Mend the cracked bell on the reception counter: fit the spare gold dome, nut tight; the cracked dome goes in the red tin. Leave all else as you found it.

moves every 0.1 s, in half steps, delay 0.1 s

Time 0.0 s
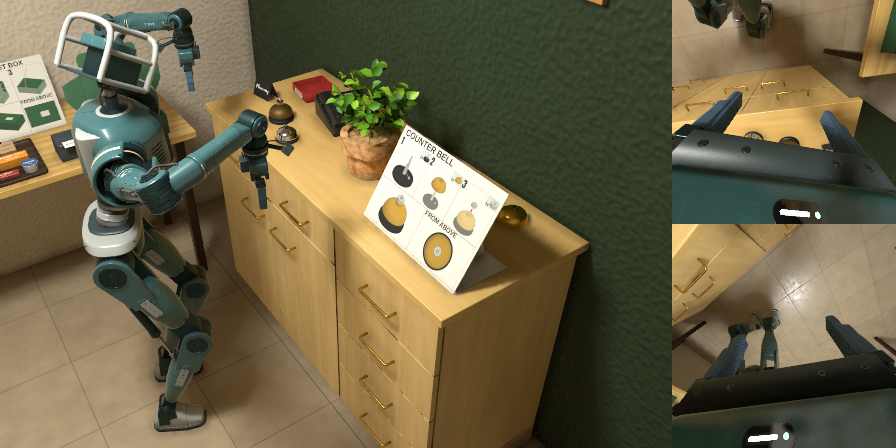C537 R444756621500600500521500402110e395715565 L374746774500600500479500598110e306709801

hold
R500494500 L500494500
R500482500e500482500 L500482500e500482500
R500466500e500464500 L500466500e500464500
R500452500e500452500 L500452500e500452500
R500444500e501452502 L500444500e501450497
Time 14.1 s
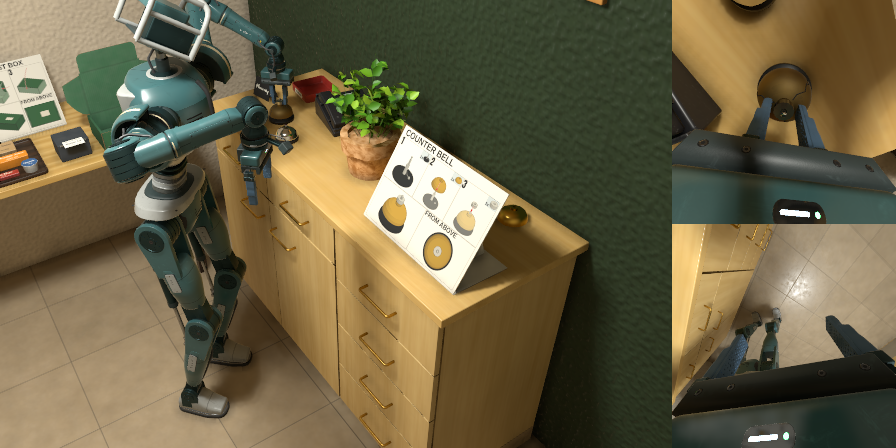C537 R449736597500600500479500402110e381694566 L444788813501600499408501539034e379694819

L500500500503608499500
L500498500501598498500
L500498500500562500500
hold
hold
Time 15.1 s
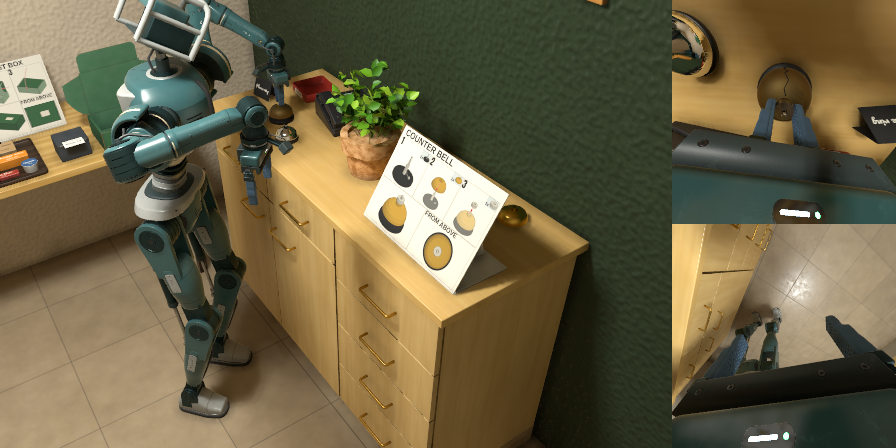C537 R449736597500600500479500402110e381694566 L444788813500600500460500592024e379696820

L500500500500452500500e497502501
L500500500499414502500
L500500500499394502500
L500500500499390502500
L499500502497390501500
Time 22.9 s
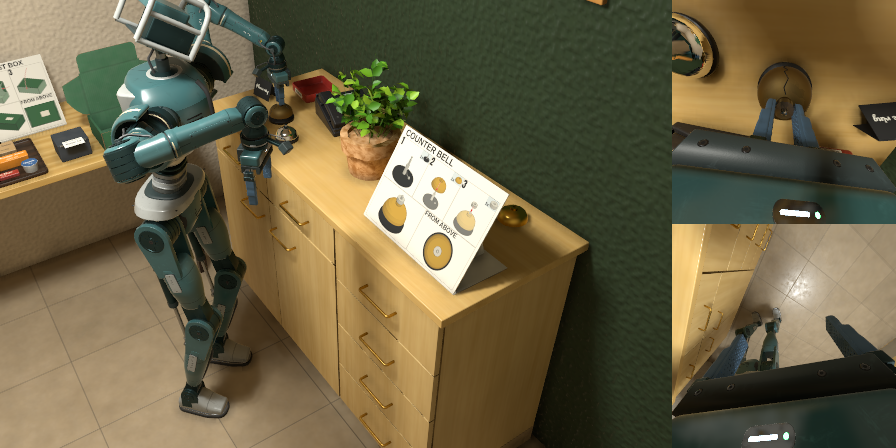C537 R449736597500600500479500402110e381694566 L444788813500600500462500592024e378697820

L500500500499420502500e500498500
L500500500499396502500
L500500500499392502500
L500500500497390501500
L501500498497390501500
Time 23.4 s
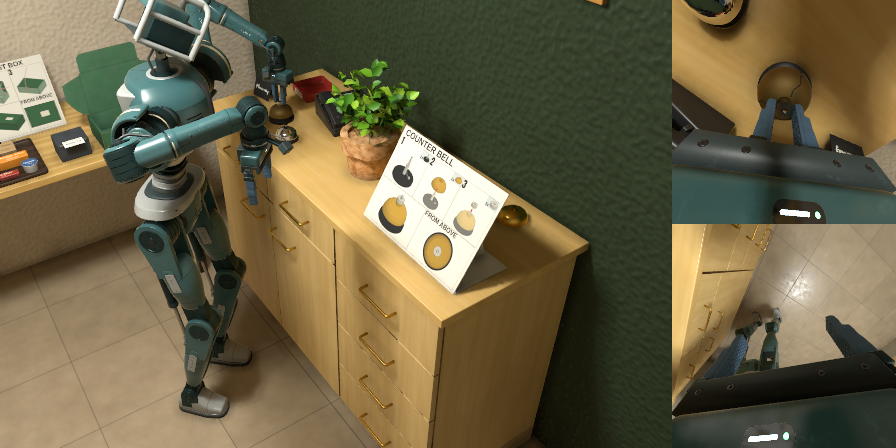C537 R449736597500600500479500402110e381694566 L444788813500600500413500549024e379695820

L501500498497390501500e504494498
L503500499497392501500
L503500499499390502500
L502500501500390500500
L502500501500390500500e505490496
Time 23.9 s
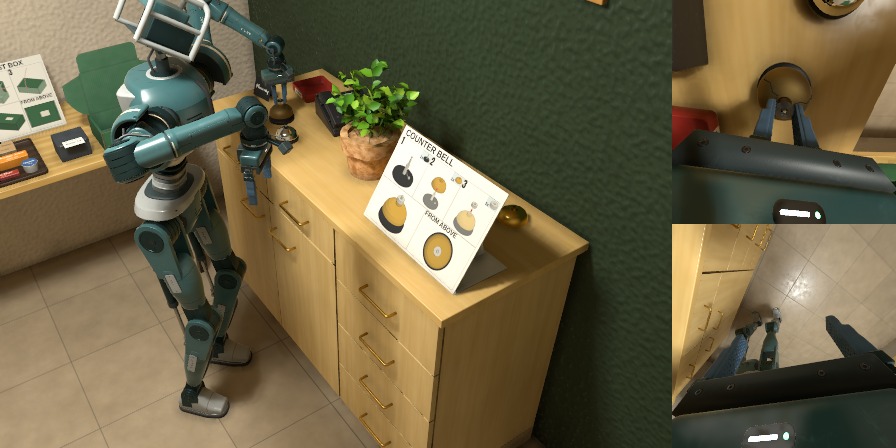C537 R449736597500600500479500402110e381694566 L444787813500600500411500454024e381692819

L502502501499390502500
L502502501499392502500
L501502503499392502500
L501502503499390502500e507490497
L498502503499390502500
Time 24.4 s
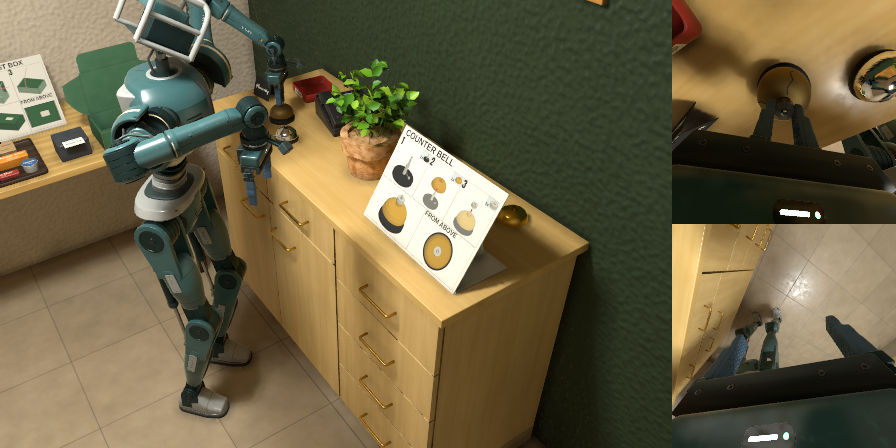C537 R449736597500600500479500402110e381694566 L444787813500600500498500400024e383688817

L498502503499392502500
L498502503499390502500
L498504503499390502500
L498504503499390502500
L498504503498390503500e515488495
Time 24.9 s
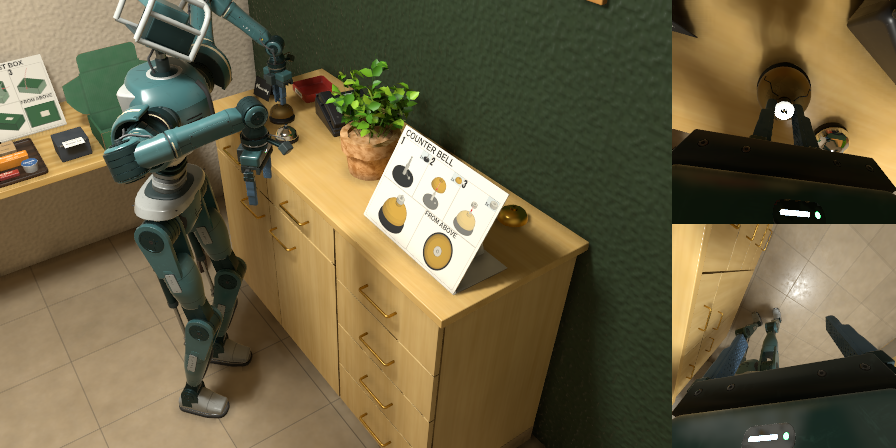C537 R449736597500600500479500402110e381694566 L444787813501600500576500435024e385685816

L498504503498390503500
L498504503499388502500
L498504503499390502500
L495504504499390502500e519482488
L495504504498390503500
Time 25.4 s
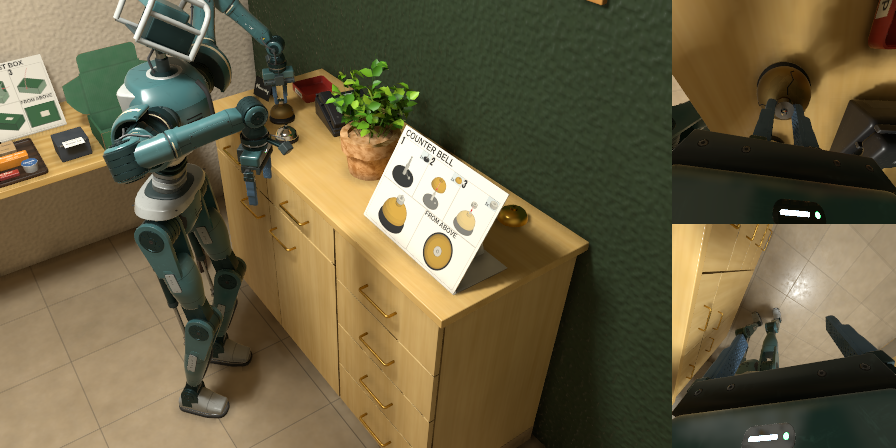C537 R449736597500600500479500402110e381694566 L444787813500600500596499527024e390680813

L493504503498390503500
L495506501498394503500
L495506501499428502500
L493504503499470502500
L493504503
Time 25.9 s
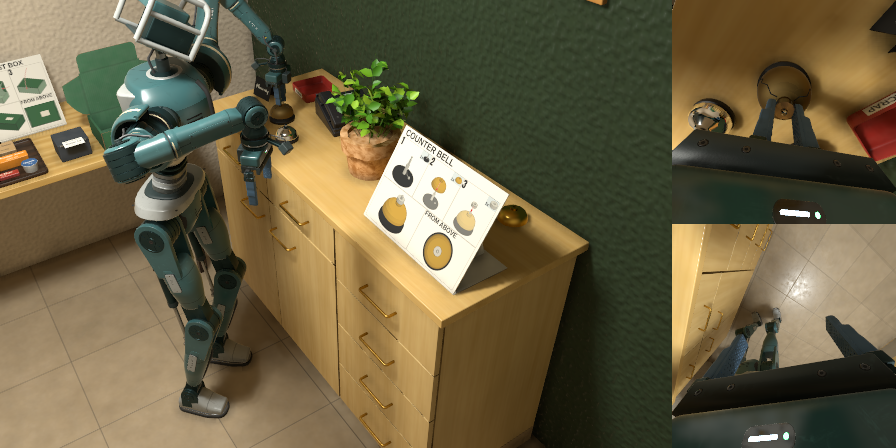C537 R449736597500600500479500402110e381694566 L445787813501600500540500592024e396675809

hold
L499500502500500500500
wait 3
L500500500500500500500
hold
hold
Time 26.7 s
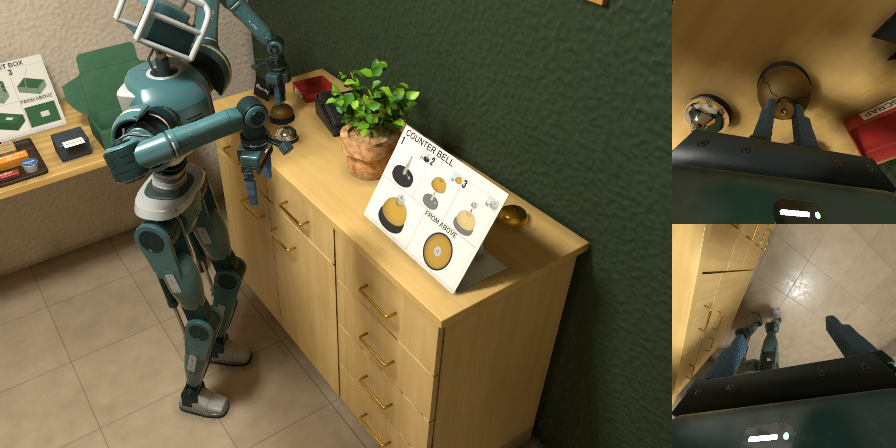C537 R449736597500600500479500402110e381694566 L445787813501600500537500593024e396674809

hold
hold
L500500500500500500510
hold
hold
hold
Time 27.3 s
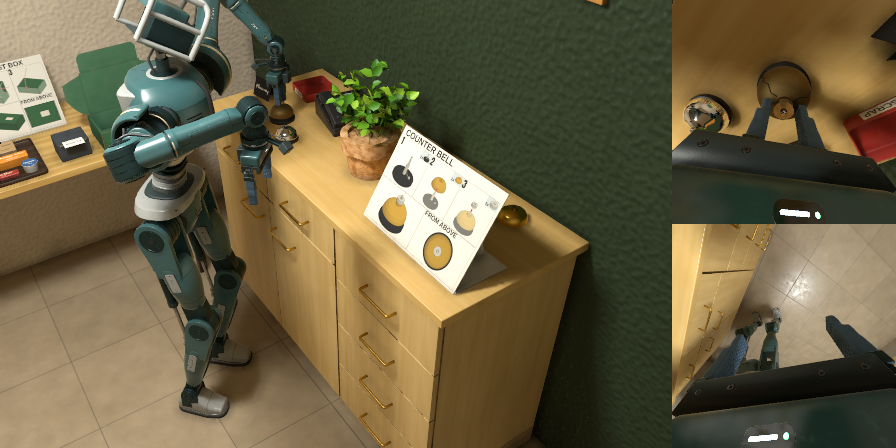C537 R449736597500600500479500402110e381694566 L445787813501600500537500593034e396674809

L497502501499526502500
L496504502500568500500
L496504502500598500500
L497500501501608498500
L500500500503608499500
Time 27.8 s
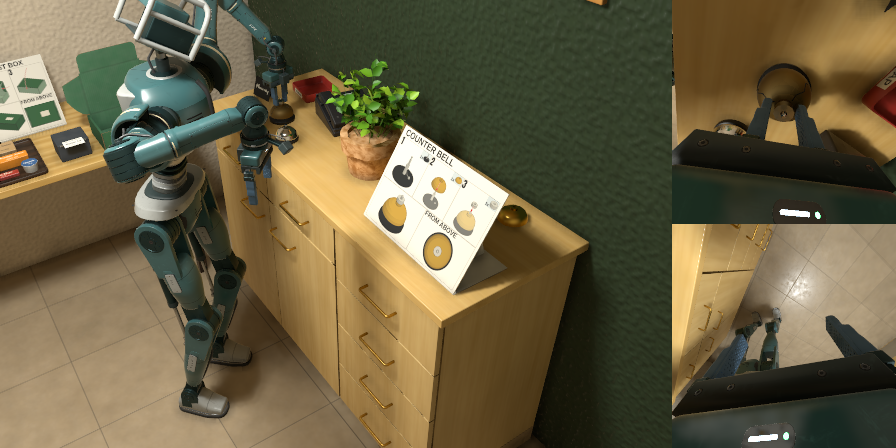C537 R449736597500600500479500402110e381694566 L444788813500600500577501563034e393677811

L500500500503608499500
L500500500501608498500
L500500500501610498500e476524513
L500500500501610498500
L500498500501608498500
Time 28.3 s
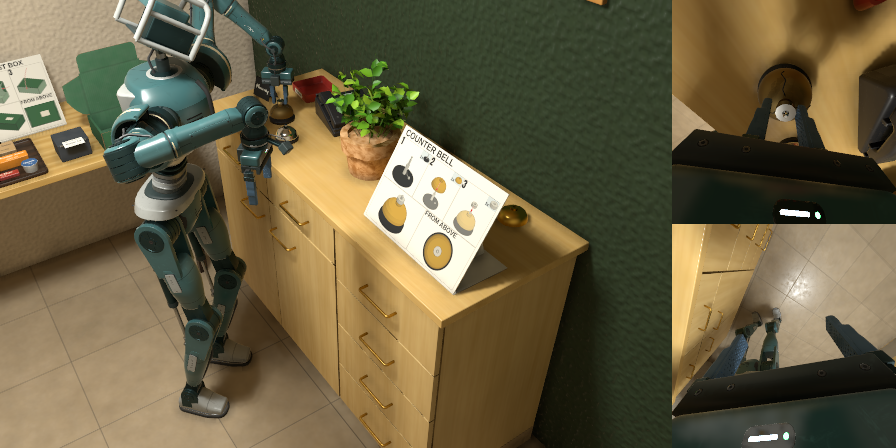C537 R449736597500600500479500402110e381694566 L444788813500600500596500471034e388683814

L500498500501608498500
L500500500501610498500
L500500500501610498500
L500500500503610499500
L502500501503610499500
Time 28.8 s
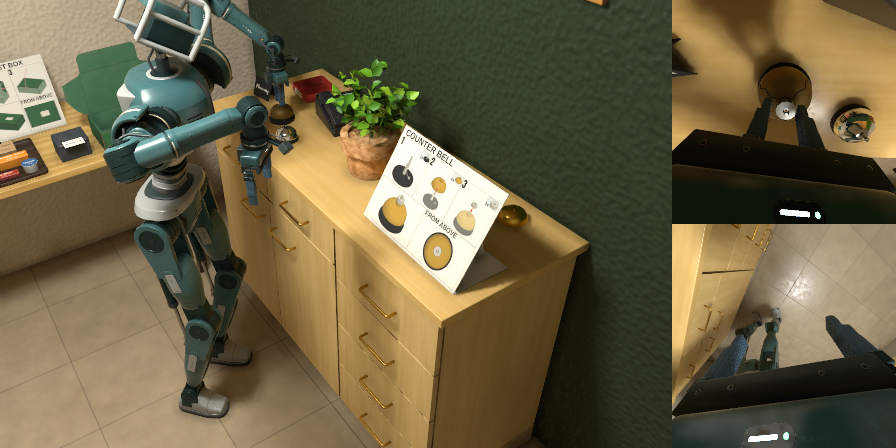C537 R449736597500600500479500402110e381694566 L444787813501600500520500402034e383688817

L500500500500610500500
L500500500500610500500
L500500500501608498500
L500500500501608498500e489516507
L500498500501608498500
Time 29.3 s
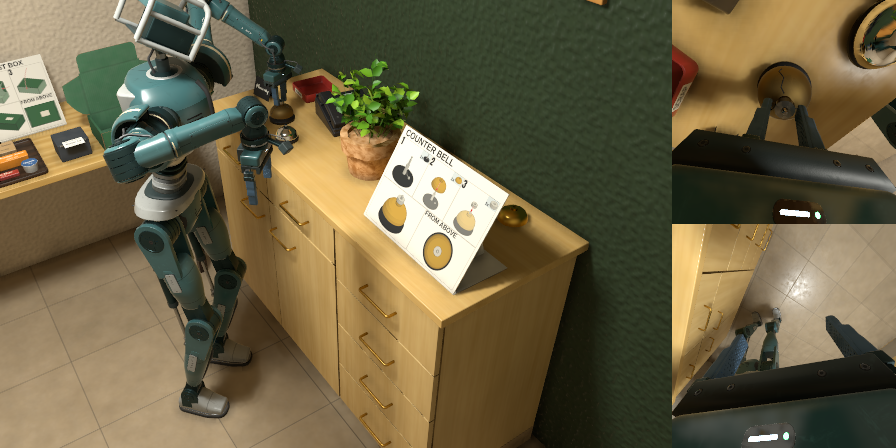C537 R449736597500600500479500402110e381694566 L444787813500600500437500422034e382690818

L500500500501610498500
L500500500503610499500
L500500500501610498500
L500500500500608500500
L500500500500608500500e492516505
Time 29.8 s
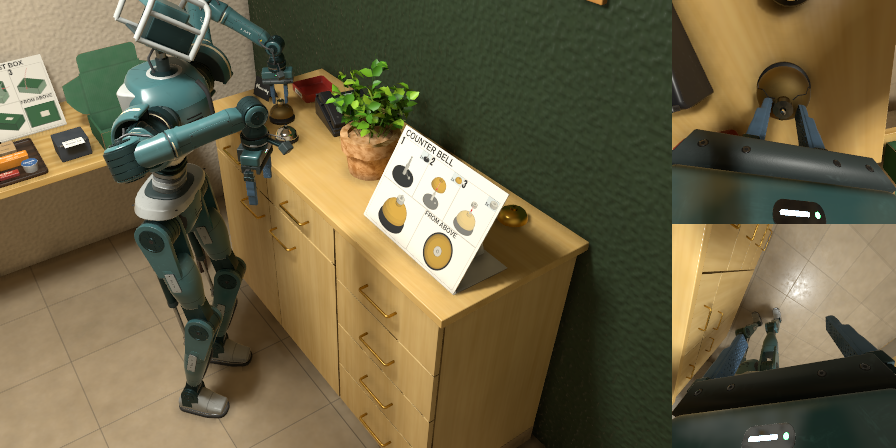C537 R449736597500600500479500402110e381694566 L444787813500600500400501509034e380693819

L500500500501610498500
L500500500501610498500
L500498500503610499500
L500500500503586499500
L500500500501544498500
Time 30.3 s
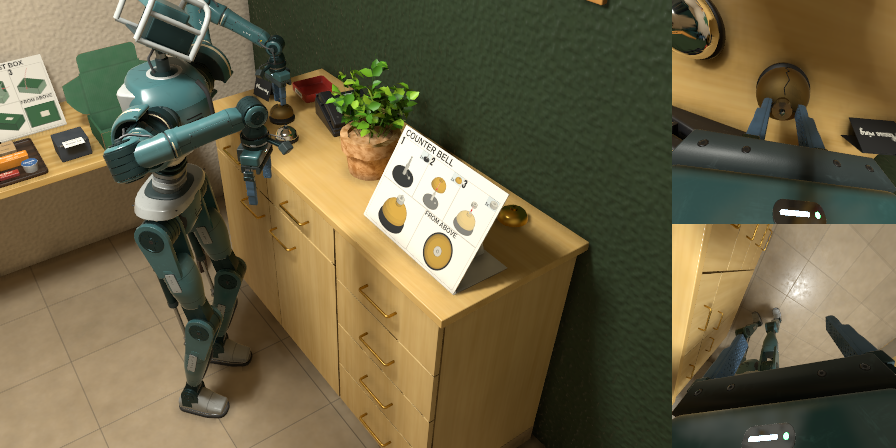C537 R449736597500600500479500402110e381694566 L444787813500600500451500587034e378696820

L500500500500512500500
hold
L500500500500500500466
hold
hold
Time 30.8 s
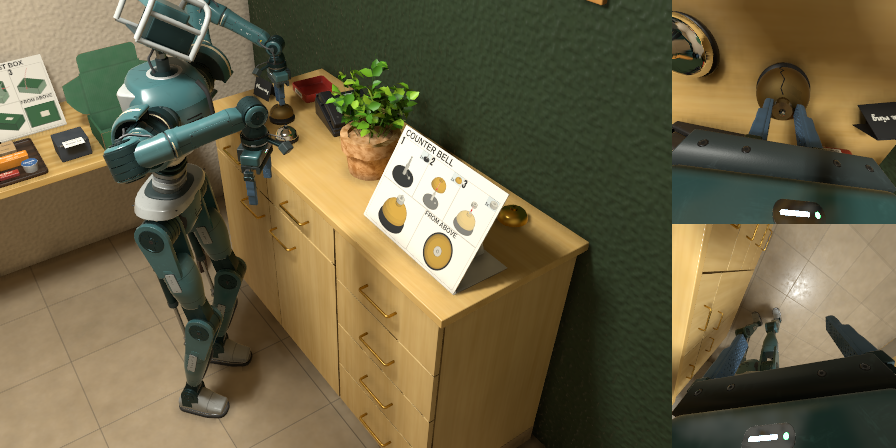C537 R449736597500600500479500402110e381694566 L444787813500600500462500592026e378696820

hold
L501500503499476502500
L501500503499434502500
L499500502499402502500e503498499
L498502503499392502500
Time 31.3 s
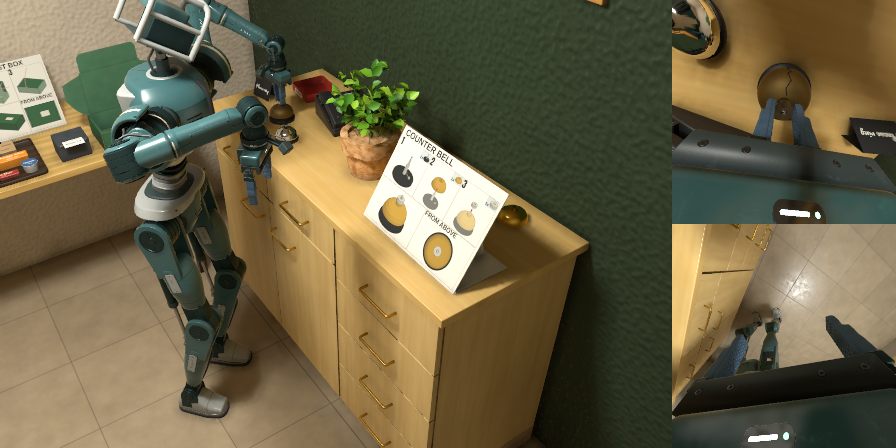C537 R449736597500600500479500402110e381694566 L444787813500600500437500577024e379696820

L498502503499388502500
L498502503499390502500
L499502502499388502500
L498502503499388502500e504492498
L498502503499390502500
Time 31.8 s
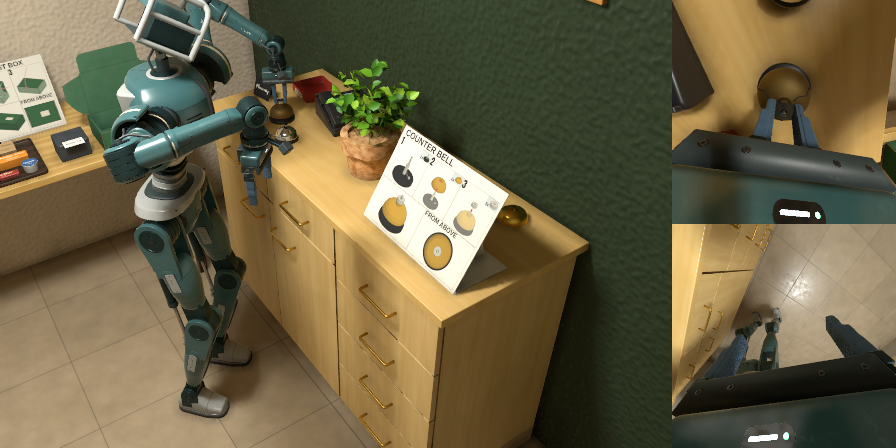C537 R449736597500600500479500402110e381694566 L444787813500600500401500490024e380693819

L498502503499390502500
L498502503499388502500
L498502503499388502500
L496502502499390502500e505490496
L496502502499390502500
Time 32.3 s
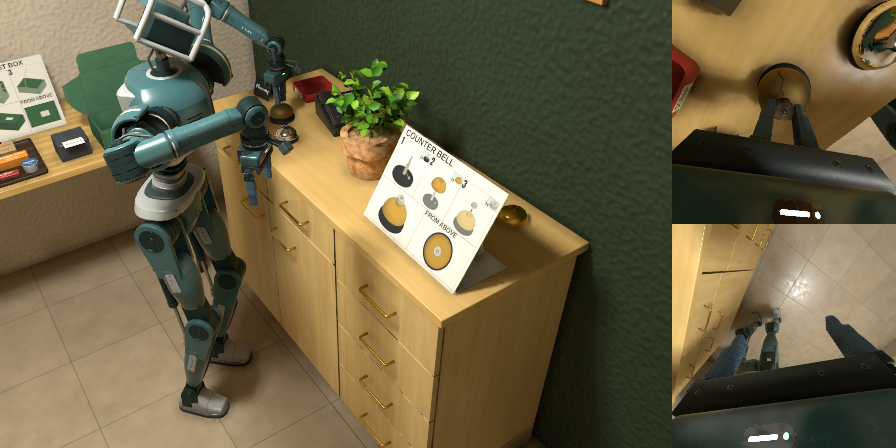C537 R449736597500600500479500402110e381694566 L444787813500600500453500412024e382690818

L497504501499390502500
L497504501499390502500
L497504501499390502500
L496502502497388501500e509488494
L496502502497388501500
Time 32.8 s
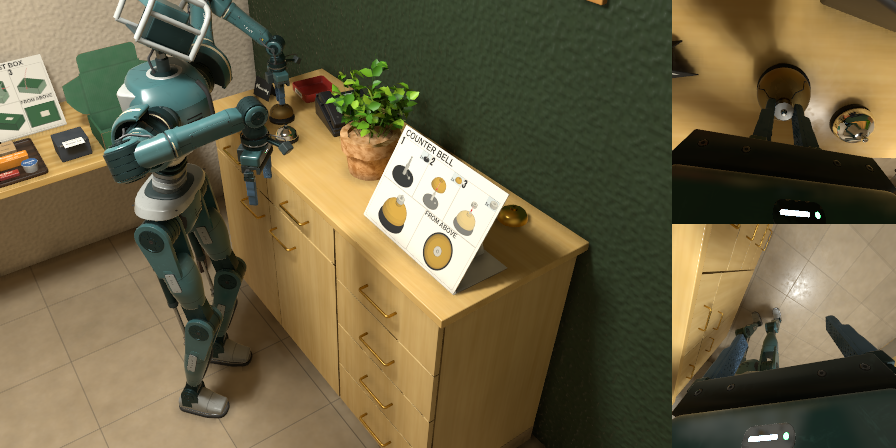C537 R449736597500600500479500402110e381694566 L444787813500600501547501412024e384687817

L497504501497390501500
L497504501499390502500
L497504501499390502500e517484492
L497504501497388501500
L497504501497390501500
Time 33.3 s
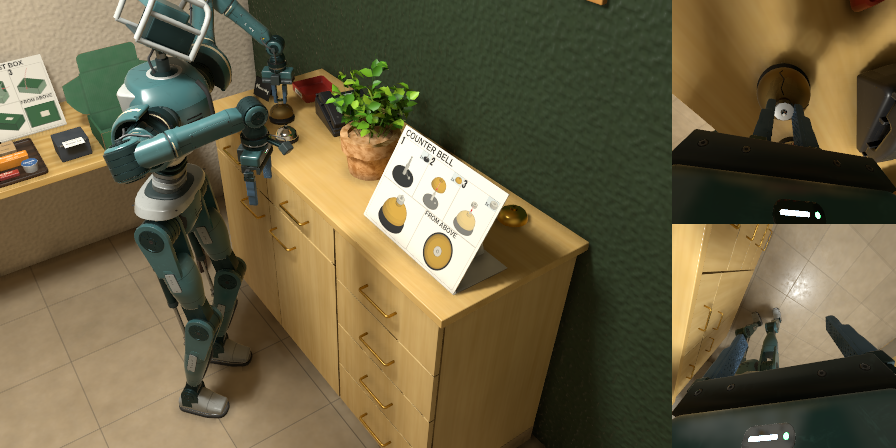C537 R449736597500600500479500402110e381694566 L444787813500600501600500491024e388682814

L497504501497390501500
L497504501499390502500e521482489
L497504501498390503500
L497504501496390502500
L497504501499412502500
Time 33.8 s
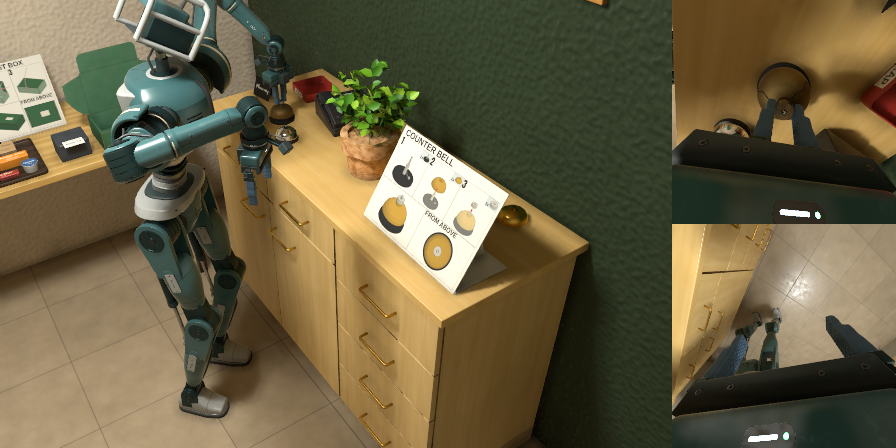C537 R449736597500600500479500402110e381694566 L444787813500600500563500578024e393677811

L497504501499454502500
hold
hold
hold
L500500500500500500500
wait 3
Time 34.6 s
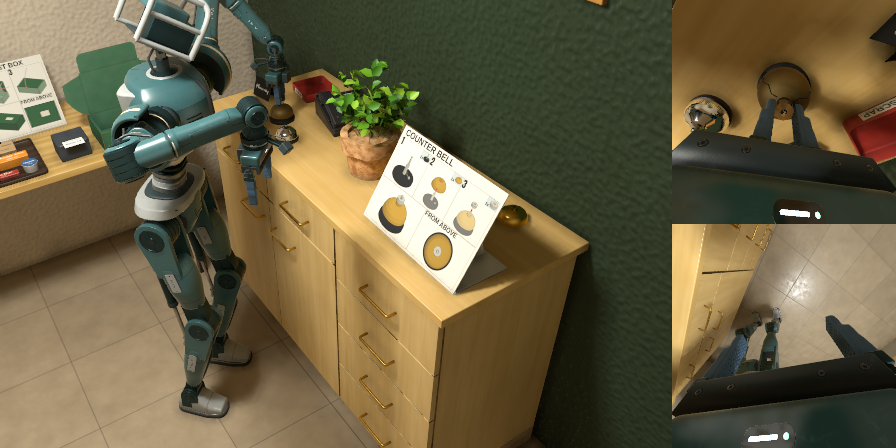C537 R449736597500600500479500402110e381694566 L444787813501600500537500593024e396674809

L500500500500500500510
hold
hold
hold
L500502500499518502500
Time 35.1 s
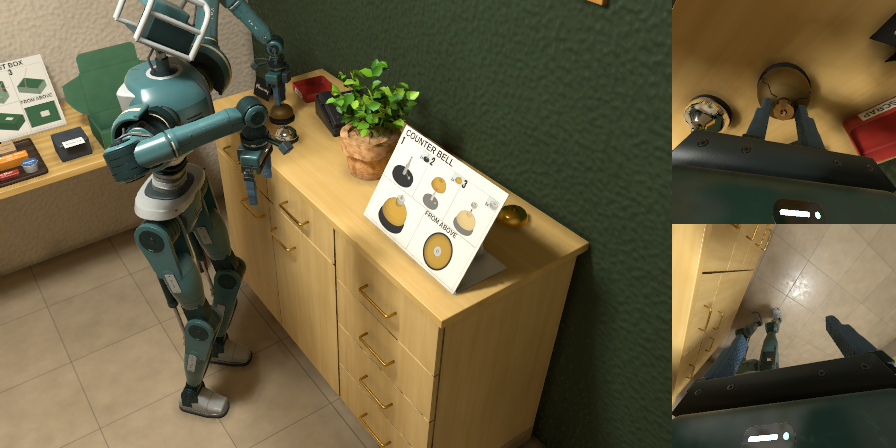C537 R449736597500600500479500402110e381694566 L444787813501600500537500593034e396674809

L499502502499558502500
L499502502500592500500
L499502502501606498500
L500500500501610498500
L500500500501610498500
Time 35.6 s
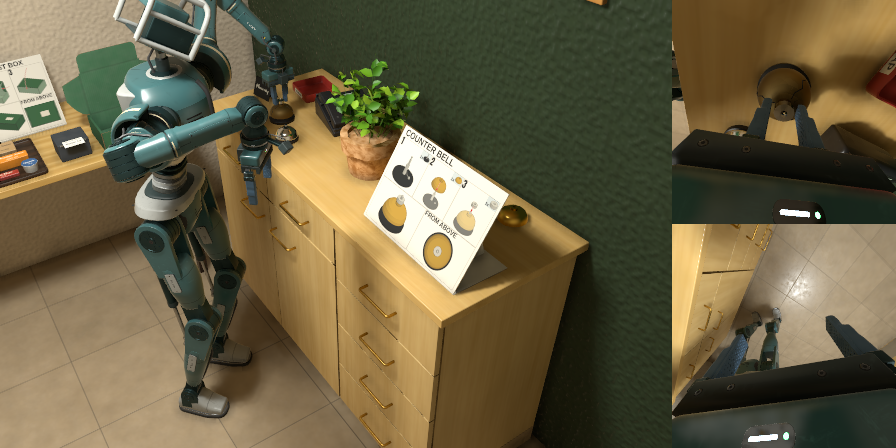C537 R449736597500600500479500402110e381694566 L444787813500600500586500552034e392678812

L500500500501610498500
L500500500501608498500
L500500500501610498500e480524514
L502498501501610498500
L502500501501610498500
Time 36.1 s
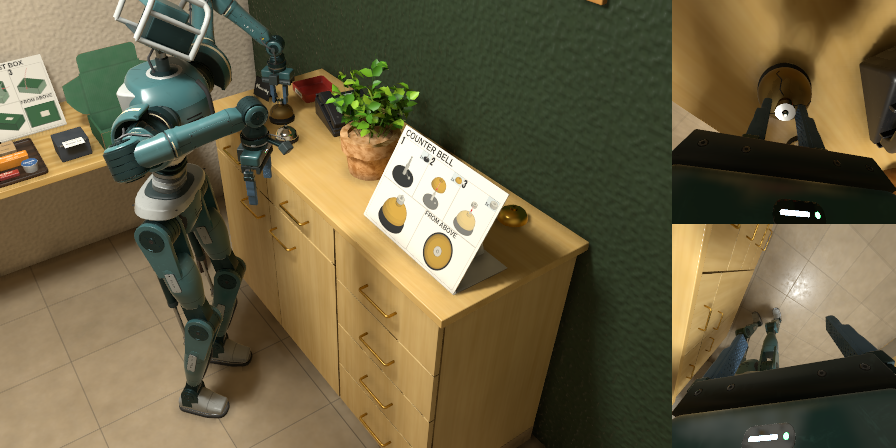C537 R449736597500600500479500402110e381694566 L444787813500600500590500457034e387683815

L500500500501608498500
L500500500501608498500
L500500500501610498500
L500500500501610498500
L500498500501608498500
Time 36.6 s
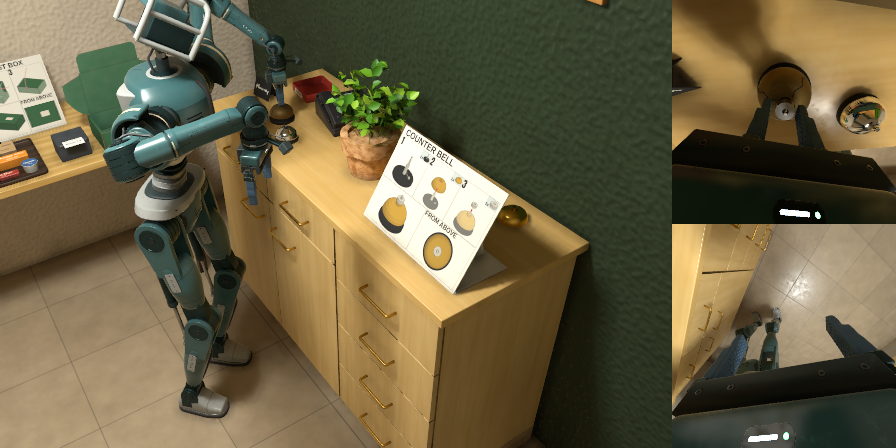C537 R449736597500600500479500402110e381694566 L444787813500600500514500401034e384688817

L500500500501608498500
L500500500501610498500e487518506
L500500500503610499500
L502500501501610498500
L500500500501610498500
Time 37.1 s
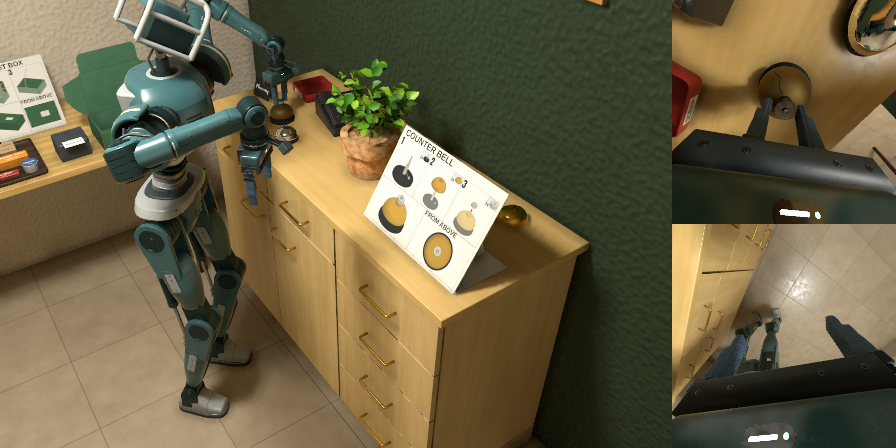C537 R449736597500600500479500402110e381694566 L444787813500600500426500432034e381691818

L500500500501610498500
L500498500503610499500
L500500500503608499500
L500500500500610500500e494516506
L500500500500608500500
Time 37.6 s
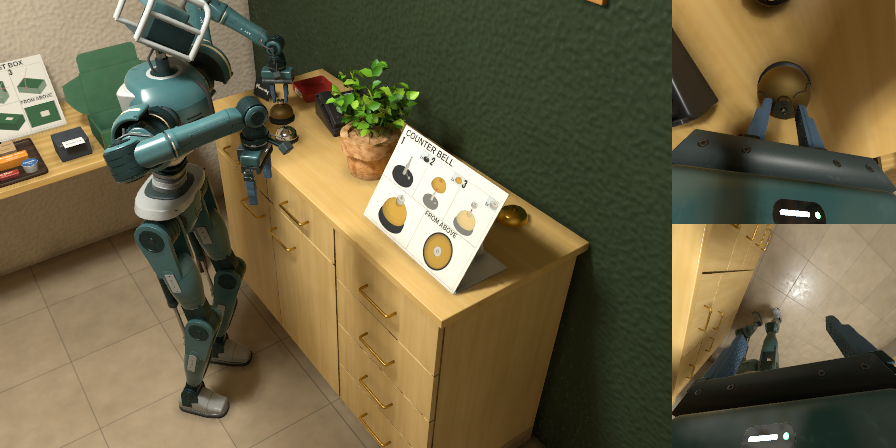C537 R449736597500600500479500402110e381694566 L444787813500600500403500524034e379694819

L502500501501610498500
L500500500501610498500
L500500500501592498500
L500500500500554500500
hold
